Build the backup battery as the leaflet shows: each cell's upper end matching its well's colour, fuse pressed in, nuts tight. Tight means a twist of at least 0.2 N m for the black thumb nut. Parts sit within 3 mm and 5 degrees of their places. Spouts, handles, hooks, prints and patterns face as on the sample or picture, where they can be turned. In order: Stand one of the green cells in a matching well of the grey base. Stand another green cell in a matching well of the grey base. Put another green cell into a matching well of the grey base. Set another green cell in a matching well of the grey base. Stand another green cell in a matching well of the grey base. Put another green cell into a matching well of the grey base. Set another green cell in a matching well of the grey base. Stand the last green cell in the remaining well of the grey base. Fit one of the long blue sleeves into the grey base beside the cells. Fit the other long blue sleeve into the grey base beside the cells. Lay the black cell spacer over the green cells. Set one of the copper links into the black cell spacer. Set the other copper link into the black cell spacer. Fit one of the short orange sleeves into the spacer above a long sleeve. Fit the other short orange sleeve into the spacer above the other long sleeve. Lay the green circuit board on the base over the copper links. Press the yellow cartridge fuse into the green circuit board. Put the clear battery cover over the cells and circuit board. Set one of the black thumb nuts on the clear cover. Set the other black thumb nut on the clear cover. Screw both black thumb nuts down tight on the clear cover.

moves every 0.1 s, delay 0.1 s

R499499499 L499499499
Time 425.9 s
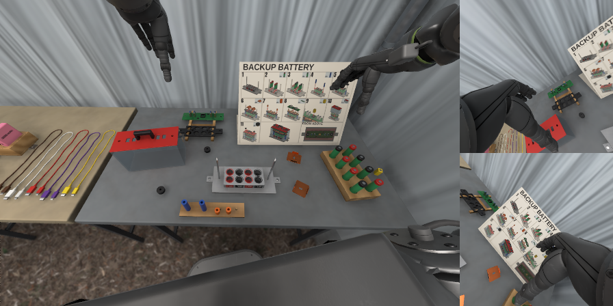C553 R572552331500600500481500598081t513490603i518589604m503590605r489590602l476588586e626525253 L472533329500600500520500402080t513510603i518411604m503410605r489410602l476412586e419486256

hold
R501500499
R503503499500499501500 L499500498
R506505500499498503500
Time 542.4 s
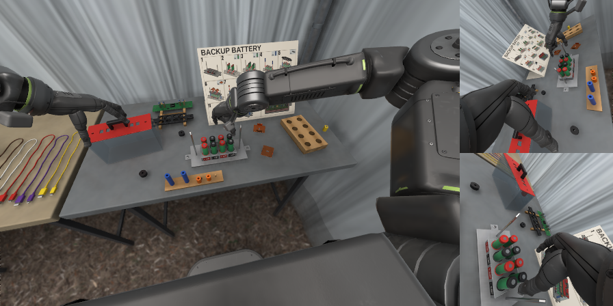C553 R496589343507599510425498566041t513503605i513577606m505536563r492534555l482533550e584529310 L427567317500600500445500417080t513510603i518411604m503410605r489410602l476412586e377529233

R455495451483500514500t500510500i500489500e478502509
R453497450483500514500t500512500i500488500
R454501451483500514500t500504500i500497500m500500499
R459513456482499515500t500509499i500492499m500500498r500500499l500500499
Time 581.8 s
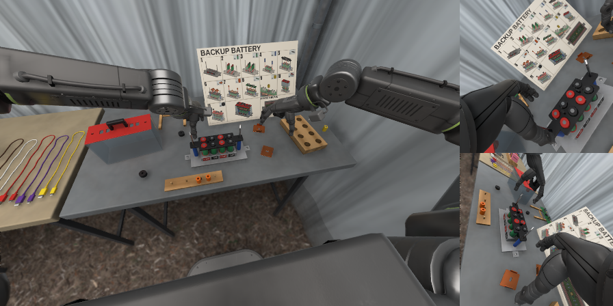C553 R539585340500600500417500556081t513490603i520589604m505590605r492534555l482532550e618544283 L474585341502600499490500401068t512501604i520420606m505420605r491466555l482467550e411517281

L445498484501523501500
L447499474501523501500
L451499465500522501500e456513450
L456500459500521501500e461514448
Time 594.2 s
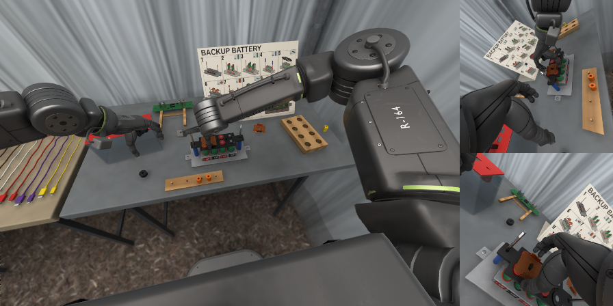C553 R483601342499600501481499598054t513506604i520573606m505572605r492535554l482534548e560530317 L444585321500600500444500417068t512501604i520420606m505420605r491466555l482467550e381528248

Rr500499502l501499502
R501497500
R501490500l500500501
R503483502l500500501
R511476512500503500500
R520474526500505500500e515488495
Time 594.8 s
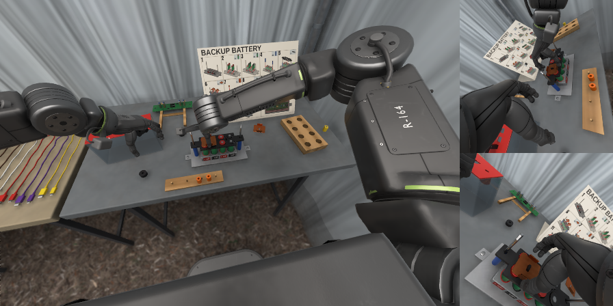C553 R483598342499600501481499598054t513506604i520573606m505572605r492534556l482533550e561529317 L444585321500600500444500417068t512501604i520420606m505420605r491466555l482467550e381528248

R528480540500508500500e519492495
R534489549500509500500e519500497
R541496550500509500500e521504497
R547499547500509500500e525506496
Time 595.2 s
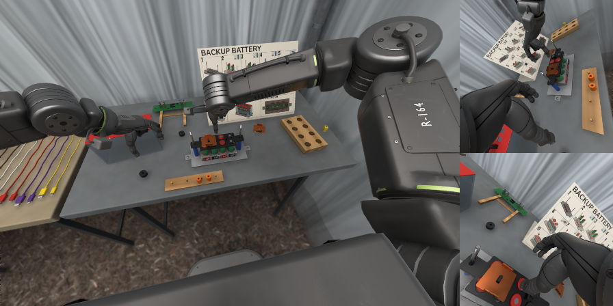C553 R491592354499600501488499599054t513506604i520573606m505572605r492534556l482533550e566527315 L444585321500600500444500417068t512501604i520420606m505420605r491466555l482467550e381528248

R554499539500510500500e529505494
R559499530500510500500e533506492
R564500521500510499500e538504488
R565504514500510499500e538504486
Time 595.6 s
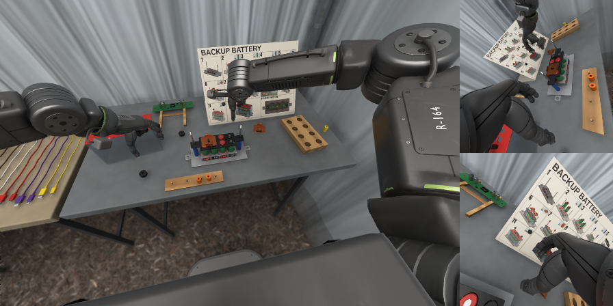C553 R507591368499600500499500600054t513506604i520573606m505572605r492534556l482533550e576528313 L444585321500600500444500417068t512501604i520420606m505420605r491466555l482467550e381528247

R559516512500509499500
R551531512500509500500
R540544513500509500500
R531549514500508499500
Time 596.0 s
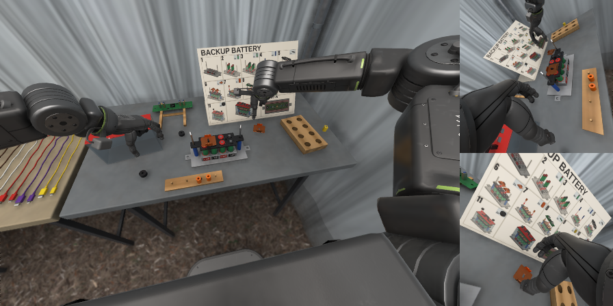C553 R527596373500600500510500600054t513506604i520573606m505572605r492534556l482533550e587531310 L444585321500600500444500417068t512501604i520420606m505420605r491466555l482467550e380528248

R521543510500506499500
R512533506e495515505
R505519502
hold
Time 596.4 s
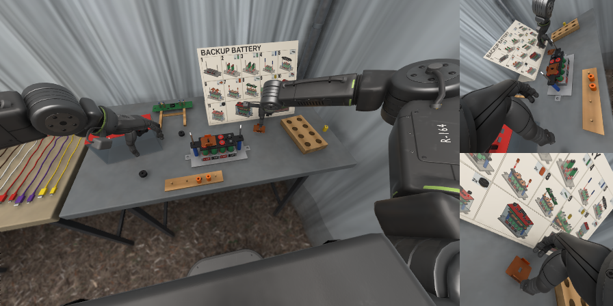C553 R536611377500600500517500598054t513506604i520573606m505572605r492534556l482533550e588539310 L444585321500600500444500417068t512501604i520420606m505420605r491466555l482467550e381528247

hold
hold
hold
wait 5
R500504499
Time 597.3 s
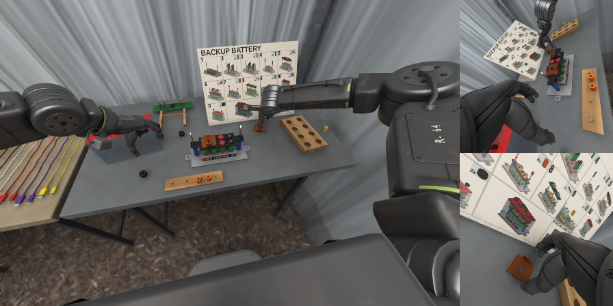C553 R536613377501600500518500598054t513506604i520573606m505572605r492534556l482533550e588539311 L444585321500600500444500417068t512501604i520420606m505420605r491466555l482467550e381528248

R499509500
R498513500500500501500
R498515500
R499514499
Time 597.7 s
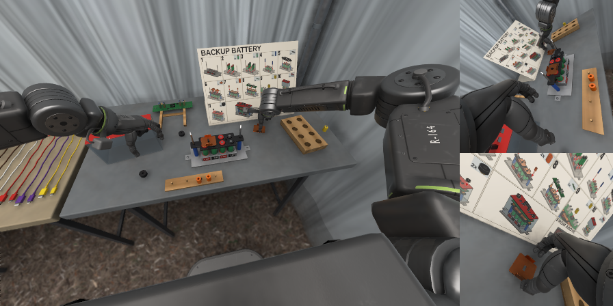C553 R536616377500600500518500598054t513506604i520573606m505572605r492534556l482533550e587541311 L444585321500600500444500417068t512501604i520420606m505420605r491466555l482467550e381528248

R500512499
R500507499
hold
hold
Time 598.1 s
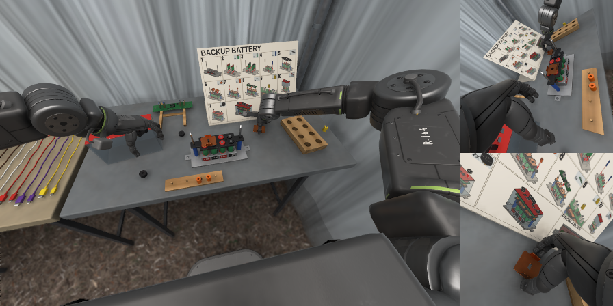C553 R535620377500600500518500598054t513506604i520573606m505572605r492534556l482533550e586543312 L444585321500600500444500417068t512501604i520420606m505420605r491466555l482467550e381528248

hold
Rt500504500i500499500m500497500
Rt500506500i500497500m500495500
Rm500495500
Rt500505500i500496500m500495500
Rt500504500i500496500m500495500
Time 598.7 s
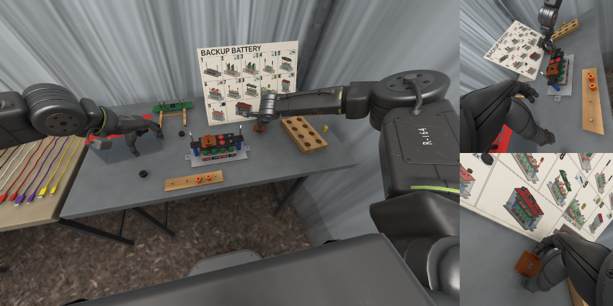C553 R535620378500600500518500598046t513511604i520571606m505568605r492534556l482533550e586544312 L444585321500600500444500417068t512501604i520420606m505420605r491466555l482467550e381528248

Rt499500500i500496500m500499500
Rt500499500i500495500
Ri500495500
Ri500497500
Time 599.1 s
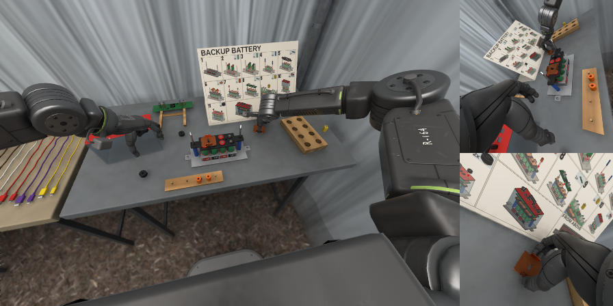C553 R535620378500600500518500598043t513511604i520566606m505566606r492534556l482533550e586543312 L444585321500600500444500417068t512501604i520420606m505420605r491466555l482467550e381528248

Rt500506499m500497499r500500499l500500499
R500498499t500508499r500500498l500500498
R500492499i499498499m500497499r500500497
R500482499i499496499l500500498
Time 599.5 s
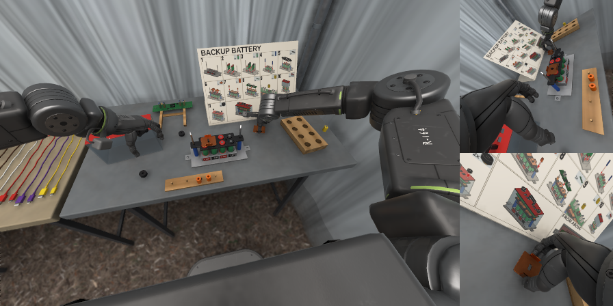C553 R535620377500600500518500598041t513512604i520565606m505565605r492534555l482533549e586543312 L444585321500600500444500417068t512501604i520420606m505420605r491466555l482467550e381528248

R500466499500498500500r500500498l500500498e504481496
R500451499500496500500m500497500r500500498
R501440499500494500500
R501433499500493500500r499501499l500501499
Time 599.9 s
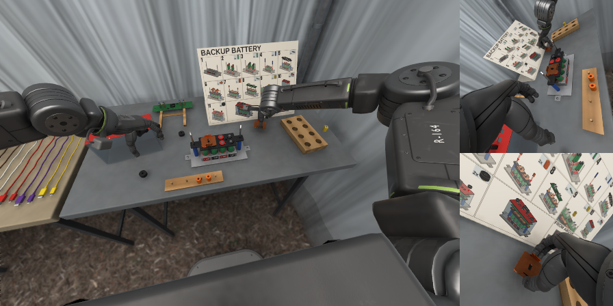C553 R535611377500600500516500599041t512512604i520565605m505565605r492534552l482533547e588538311 L444585321500600500444500417068t512501604i520420606m505420605r491466555l482467550e381528247

R498430497500492500500
R494431494500492500500e505473490
R481444482500492500500e500474492
R468459470500492500500e494477496
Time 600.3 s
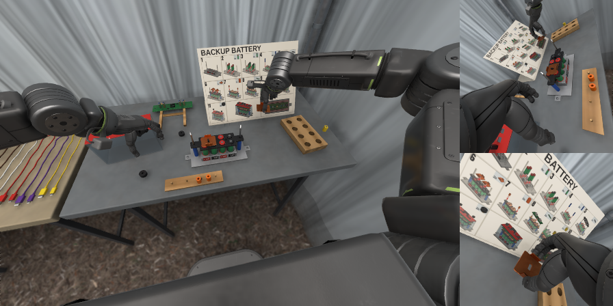C553 R535589377500600500508500600041t512512604i520565605m505565605r491534551l482534546e592530307 L444585321500600500444500417068t512501604i520420606m505420605r491466555l482467550e380528248

R456477460499492499500e488483501
R450489455499492499500e482486505
R447496452499492500500e478488507
R447501452500492500500e474490509
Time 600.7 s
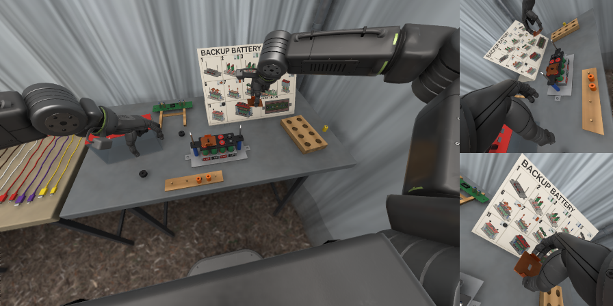C553 R522578366500600500498500600041t512512604i520565605m505565605r491534551l482534546e589523306 L444585321500600500444500417068t512501604i520420606m505420605r491466555l482467550e381528248

R448506452500492500500e471491510
R451513455500492500500
R463530465499492501500
R477544477499492501500
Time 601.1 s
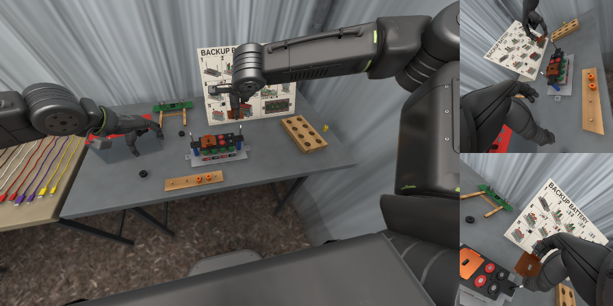C553 R505580350501600500489500599041t512512604i520565605m505565605r491534551l482534546e580519309 L444585321500600500444500417068t512501604i520420606m505420605r491466555l482467550e381528248

R489546488499494501500
R497537495
R499522497500498500500e496511505
Re498503502
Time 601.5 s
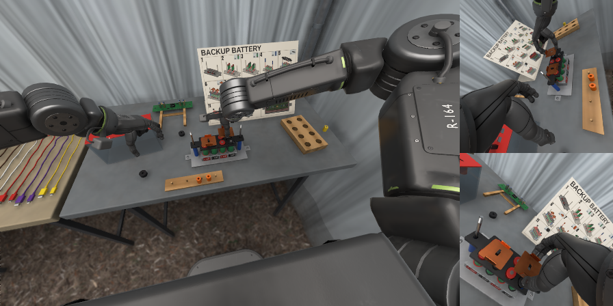C553 R499593345500600499482501598041t512512604i520565605m505565605r491534551l482534546e575526313 L444585321500600500444500417068t512501604i520420606m505420605r491466555l482467550e381528248

R501503499500499500500
hold
R501499500
hold
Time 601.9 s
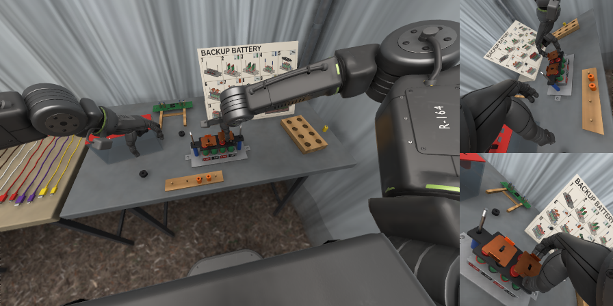C553 R499596345500600499481501598041t512512604i520565605m505565605r491534551l482534546e575527313 L444585321500600500444500417068t512501604i520420606m505420605r491466555l482467550e381528248

hold
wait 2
R501500500501500499500
R501501500502500497500
R500503500
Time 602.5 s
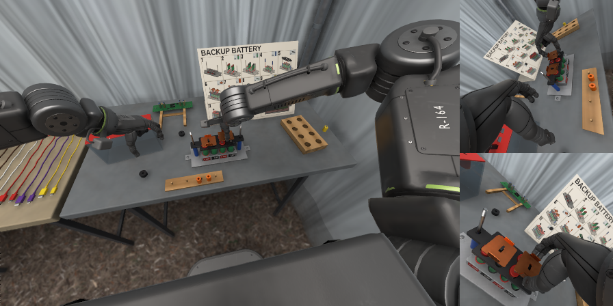C553 R499596345501600500481500598041t512512604i520565605m505565605r491534551l482534546e575527313 L444585321500600500444500417068t512501604i520420606m505420605r491466555l482467550e381528248

R500505500
R500507499
R501508499
R501508499
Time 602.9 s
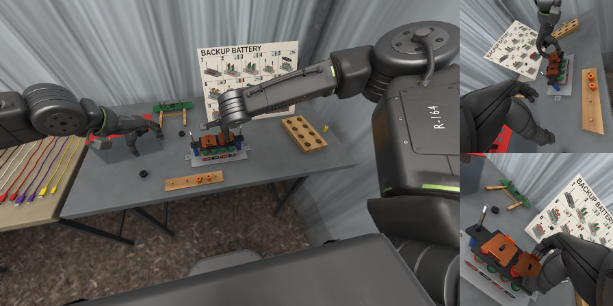C553 R499598345503600501481500598041t512512604i520565605m505565605r491534551l482534546e573527314 L444585321500600500444500417068t512501604i520420606m505420605r491466555l482467550e381528248

R501507499
hold
R501502499
hold
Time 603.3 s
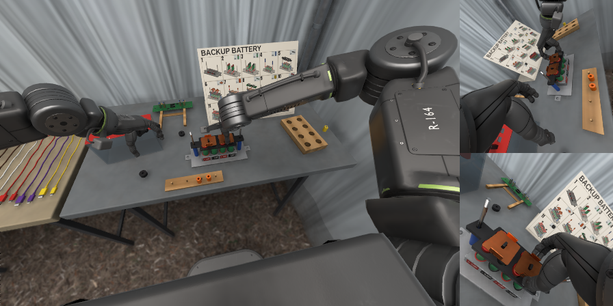C553 R499601345503600501481500598041t512512604i520565605m505565605r491534551l482534546e573529315 L444585321500600500444500417068t512501604i520420606m505420605r491466555l482467550e381528248

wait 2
Rt500503500i500498500m500498499
Rt500499500i500499500m500499500
Ri500501500m500501500
Rt500499500i500502500m500502500
Rt500498500i500503500m500503500
Rt500497500i500503500m500503500
Rt500497500i500505500m500505500r500500501l500500501
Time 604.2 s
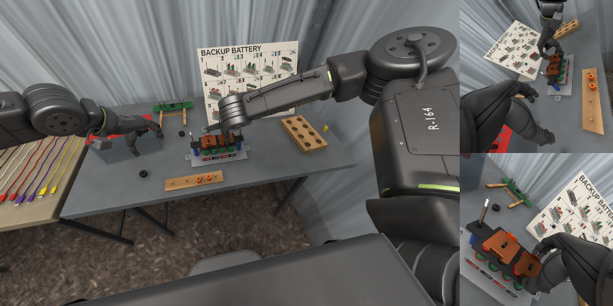C553 R499601345503600501481500598045t512510604i520567605m505567605r491534551l482534546e573529315 L444585321500600500444500417068t512501604i520420606m505420605r491466555l482467550e381528248

Rr500500502
Rm500502500r500499503l500500501
Rl500500501
Rr500500502l500500501
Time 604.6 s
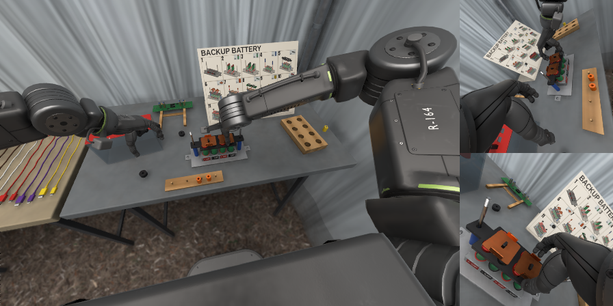C553 R499601345503600501481500598052t512507604i520572605m505572605r491534553l481534547e573529315 L444585321500600500444500417068t512501604i520420606m505420605r491466555l482467550e381528248

Rr500500502l500500501
R500499499l501500501
Rl501500501
R500496499
R501491499l500500501
R501483499
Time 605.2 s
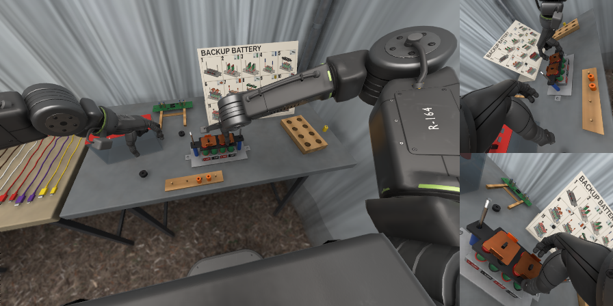C553 R498600345503600501481500598052t512507604i520572605m505572605r491534555l482534549e573529315 L444585321500600500444500417068t512501604i520420606m505420605r491466555l482467550e381528248

R501475499e503485495
R501472499l500499501
R501476499
R501483499
